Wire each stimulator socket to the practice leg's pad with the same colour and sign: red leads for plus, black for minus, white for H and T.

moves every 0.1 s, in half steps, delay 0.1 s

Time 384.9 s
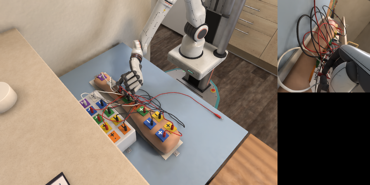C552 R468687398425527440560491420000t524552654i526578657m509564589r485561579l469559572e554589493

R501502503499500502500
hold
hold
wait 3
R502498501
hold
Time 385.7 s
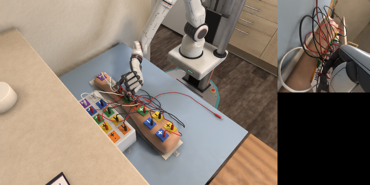C552 R468688398424526440560491420000t524552654i526578657m509564589r485561579l469559572e553589493

hold
R502504501
R502508501t501511495i502489494
R502510501t502513494i503488493
R500512500t503515493i503485492
R500514500t503517492i503483490
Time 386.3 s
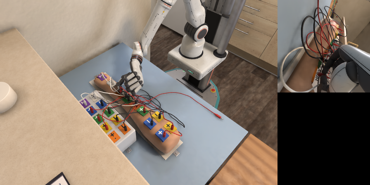C552 R469689398424526440560491420000t524552654i527578657m509564589r485561579l469559572e552589492

R501514503t503520490i503481488
R501516503t504522489i504479487
R501518503t505524487i503476485
R501520503
R502522501t506524487
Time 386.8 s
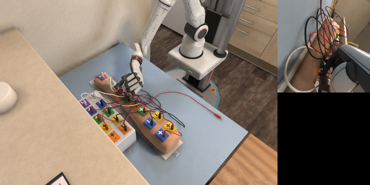C552 R468691398424526440560490420000t522553654i526578657m509564589r485561579l469559572e551590492

R502518501i505476484
hold
hold
hold
R502508501
R502502501t506522488i505477485
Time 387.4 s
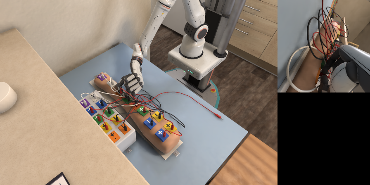C552 R469692398424526440560490420000t522554654i526578657m509564589r485561579l469559572e550591491

R502498501t505516492i503484490m500499504r500499502l501499502
R505492503t503503497i500498496m500497510r500499506l501498504
R532472509t502493500i499509499m499498513r501495510l501497510
R561452514501498503500t501492501i498510500m499500509r501497511l501498506
R581452511511486513500t500493500i498509501m500502505r500499507
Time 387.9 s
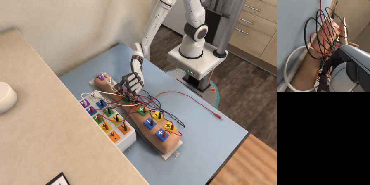C552 R471689399424527440560491420000t524551654i526580656m509561598r486558586l469557577e554589493

R586466502520472525500t500497500i499503500m500500503r500500503l501500502
R581480495526460535500r500500502
R577486493530454540500t500501500i500499500m500499502l500500503
R572492495529454542500
R571494492528454543500l500500502
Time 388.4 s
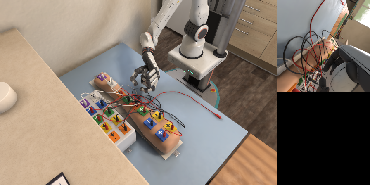C552 R493681398436521426577521440009t524545654i525588656m509562605r486557594l470556583e572583502

R569496491527454543500
R568496490527452543500
R565498491527452543500
R563500490524452543500
R560500490522452542500
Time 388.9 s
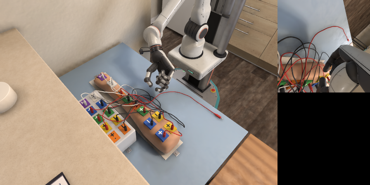C552 R513680395464521409576563484008t524546655i525588657m509561605r486557594l469556585e581582507

R560500490521452544500
R560500490519452543500
R559500489518452542500
R557500489515452543500
R557502489515450543500
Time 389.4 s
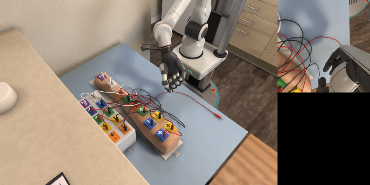C552 R532681392496530405541588525008t524546655i525588657m509561605r486557594l469556585e586582511

R555502488513450542500
R555502488512450544500
R557504489510450543500
R554504489509450542500
R555504488509450542500
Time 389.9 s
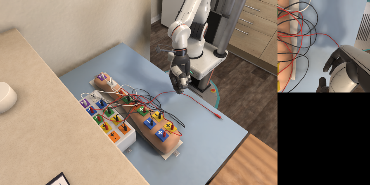C552 R549682389524545414486589543008t524546655i525588657m509561605r486557594l469556585e587582515

R556504486507448541500
R556504486507448541500
R555506488504450541500
R556506486502448540500
R555508488503448539500
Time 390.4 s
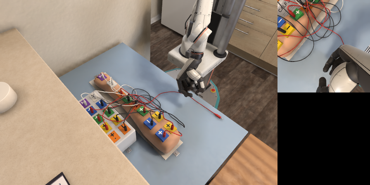C552 R565685386540564434434570528008t524546655i525588657m509561605r486557594l469556585e586582515

R556510486503446539500
R557510484501446539500
R556512486501448539500
R556514486500448537500
R557516484500446537500
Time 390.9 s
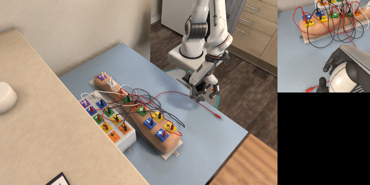C552 R581689383540581457409539488008t524546655i525588657m509561605r486557594l469556585e584582512

R557520484502444538500
R554526487502446538500
R551532487501448535500
R540542490502458529500
R527546492503468523500
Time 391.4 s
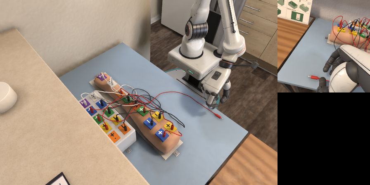C552 R595696380525594477419507442008t524546655i525588657m509561605r486557594l469556585e585582505

R513532498500482512500
hold
R498498503
hold
hold
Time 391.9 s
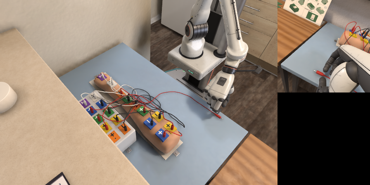C552 R599703380518597482428500430008t524546655i525588657m509561605r486557594l469556585e587582499

hold
R497498501
R496498500
hold
R499498502
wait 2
R491518483
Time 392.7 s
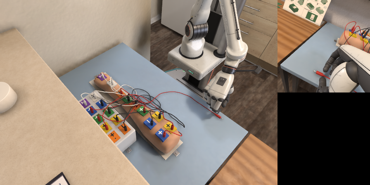C552 R599703379518597481428500430008t524546655i525588657m509561605r486557594l469556585e587582499

R484536468500498500500
R485540473
R492530491
R496526500
R497524501
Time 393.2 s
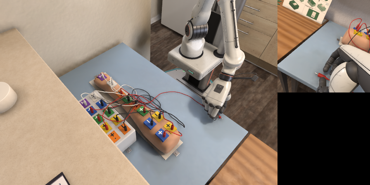C552 R596711374518597482429501430008t524546655i525588657m509561605r486557594l469556585e588584490

R499514502
R499504502
hold
Rt500502501i500498501
Rt500504500i501495500
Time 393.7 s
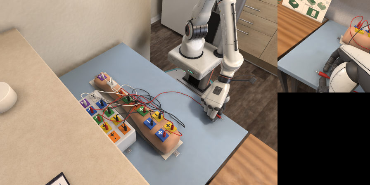C552 R596714374518597482429500430007t524546654i525587656m509561605r486557594l469556585e589584488

hold
Rt500503500i501495500
Rt500502501i500496501
Rt500502501i500496501
Rt500503500i499500500
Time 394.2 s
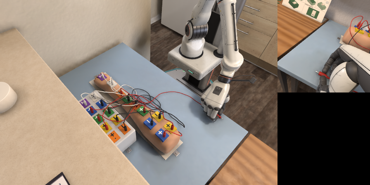C552 R596714374518597482429500430000t525550654i526581657m509561605r486557594l469556585e589584488

Rt500502499i500497498m500500499r500501499l501500499
Rt500505497i501494496m500500496r500500496l501500496
Rt501508496i502490495m500499495r500500496
Rm500500495r500500496l501501496
Rt501508497m500500495r500500496l501501496
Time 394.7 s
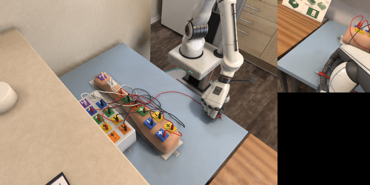C552 R596714374518597482429500430000t525552653i526578655m509561601r486557590l470556581e589584488

Rm500500496r500500496
Rm500500496r500501496l500501497
Rt500509497i501491496m500500496r499501496l500501497
R497496501t501511496i502489495m500500496r499501496l500501497
R479468497t501516493i503484492m500501496l500501497
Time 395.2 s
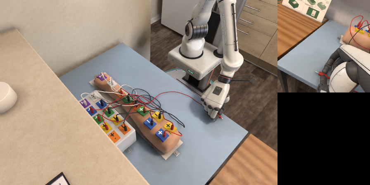C552 R596714374518597482429500430000t525552653i526578656m509561594r486557584l470558576e589584488

R458434493499498502500t502515493i503485492m500501497r500501497
R444412482496488507500t502513494i503487493m500501497r500502498l500501498
R435408473495478513500t501510496i502491495m500502498r500502498l500501498
R427410466493474517500m500502498
R424412464491474520500t502512495i501489494r499502499
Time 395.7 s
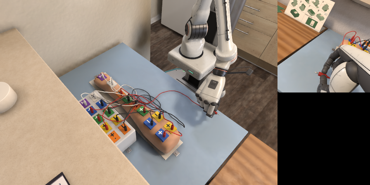C552 R583695369514597480437493422000t524552654i527578656m509564589r486559580l469560572e585582497

R424416464489476524500t502514494i502487493
R422418463489476528500t503516493i503485492m500500501
R419422464490476531500t503517491i503484490
R418424463491476532500t503518491i501483490
R415426464490478534500t503519490
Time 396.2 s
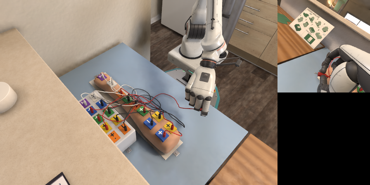C552 R561673358496596473461473412000t524553654i529577656m509564589r485561579l469560572e584582501

R410430463491480536500
R409436465492482539500
R406434463493482542500
R406440468494484543500
R407446470494486543500
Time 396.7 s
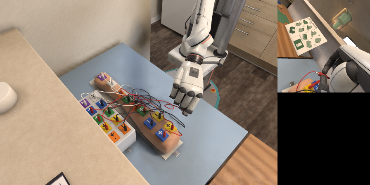C552 R536656346469588464490459409000t524553654i526577657m509564589r485561579l469560572e581583497

R431462480497490530500
R462478490497494517500
R476484498497498510500
R479486500498498508500
R480488498500498509500
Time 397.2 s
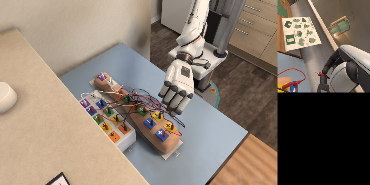C552 R522649341455579459504456410000t524553654i526577657m509564589r485561579l469560572e578584492

R481490496500498509500t503515492i503487492m500500499r500501499
R481488496500498509500t503510495i502491495m500500498l500500499
R480488498500498509500t502508496i501493496m500500499
R480490498499500506500t502508496l501500500
R481492496499498506500l501500501
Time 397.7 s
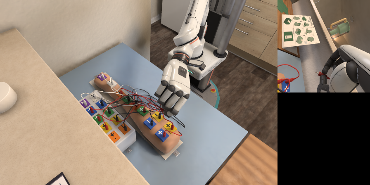C552 R517646340449576459510457410000t525552654i526578657m509564588r486561579l468560571e577584491

R484490496500498509500
R483488497500498509500t502509496i502491496m500500501
R483490497498498508500t502508496i502492496
R483494497499498506500t502510495i502491495
R483494497500500509500t501508496i501492496
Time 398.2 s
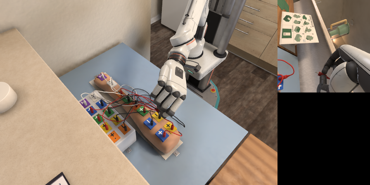C552 R512645338445572457515458410000t525552654i527578657m509564589r486562579l469560572e576585489

R482494499500500509500
R482492499498500508500
R483492497498500508500
R485492498500500509500
R485494498499500511500
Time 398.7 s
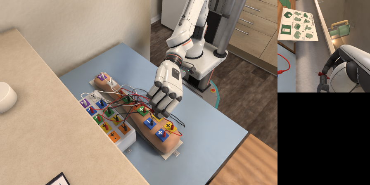C552 R507643336441569457518460410000t525552654i526578657m509564589r486562579l469560572e575585487

R483492497499500511500
R480492498498502508500
R482492499498502508500
R476492498499500513500
R444492489501500526500
